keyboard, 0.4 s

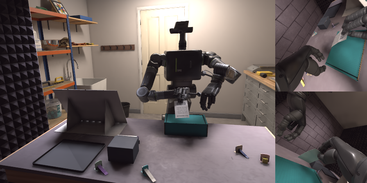R 241 344 1076, -35 47 -81, -19 -88 -43, 0, tips 15 42 123, 24 53 125, 6 55 125, -10 43 56, -22 42 51. L 365 354 993, 0 100 0, 78 0 63, 21, tips 15 -29 124, 24 -65 125, 6 -65 125, -10 -40 66, -22 -39 59. Base. Camera 1414, -1 24 97, 100 4 0

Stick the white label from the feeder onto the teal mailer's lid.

R> d2 f24 w8 thumb 0 -1 1 index 1 1 1 ring 0 -1 3 little 1 -1 2
